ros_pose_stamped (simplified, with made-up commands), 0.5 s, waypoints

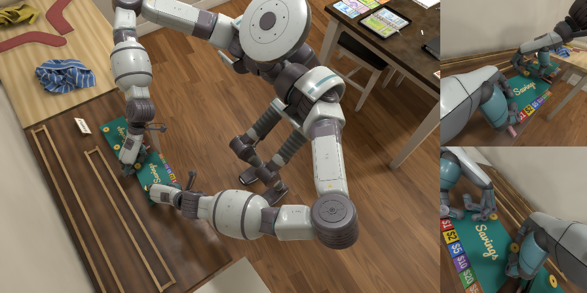R 714 -105 29, -2 -2 -100, 93 36 -2, 18, tips 24 31 133, 25 85 135, 9 55 93. L 666 30 23, -35 -53 -77, -84 55 0, 3, tips 25 -42 131, 27 -77 134, 9 -54 90. Camera 874 633 1218, -34 -43 -83, -80 60 1
right_pose: {position: {x: 0.7143, y: -0.1055, z: 0.0285}, orientation: {x: -0.563, y: -0.826, z: 0.011, w: 0.002}}
right_gripper: {position: 0.0185}
right_thumb: {thumb_x: 0.0242, thumb_y: 0.0311, thumb_z: 0.1331}
right_index: {index_x: 0.0253, index_y: 0.0854, index_z: 0.1351}
right_middle: {middle_x: 0.0089, middle_y: 0.0546, middle_z: 0.0928}
left_pose: {position: {x: 0.6661, y: 0.0304, z: 0.0228}, orientation: {x: 0.447, y: -0.829, z: 0.160, w: 0.297}}
left_gripper: {position: 0.0035}
left_thumb: {thumb_x: 0.0254, thumb_y: -0.0416, thumb_z: 0.1312}
left_index: {index_x: 0.0270, index_y: -0.0765, index_z: 0.1341}
left_middle: {middle_x: 0.0087, middle_y: -0.0544, middle_z: 0.0898}

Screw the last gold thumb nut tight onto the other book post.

right_pose: {position: {x: 0.7167, y: -0.1020, z: 0.0285}, orientation: {x: -0.320, y: -0.947, z: 0.006, w: 0.008}}
right_thumb: {thumb_x: 0.0243, thumb_y: 0.0308, thumb_z: 0.1328}
right_index: {index_x: 0.0255, index_y: 0.0857, index_z: 0.1344}
right_middle: {middle_x: 0.0089, middle_y: 0.0546, middle_z: 0.0930}
left_pose: {position: {x: 0.6652, y: 0.0308, z: 0.0188}, orientation: {x: 0.445, y: -0.829, z: 0.163, w: 0.296}}
left_gripper: {position: 0.0068}
left_thumb: {thumb_x: 0.0237, thumb_y: -0.0385, thumb_z: 0.1329}
left_index: {index_x: 0.0267, index_y: -0.0782, index_z: 0.1349}
left_middle: {middle_x: 0.0087, middle_y: -0.0545, middle_z: 0.0907}
